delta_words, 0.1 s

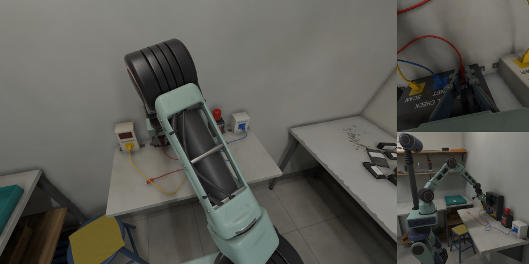R -180 611 602, -9 94 33, -97 0 -24, 12. Base. Camera 681, 0 67 74, 100 0 0

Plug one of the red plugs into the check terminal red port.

R left 1 away 6 tipaway 0 close 12 B500500500
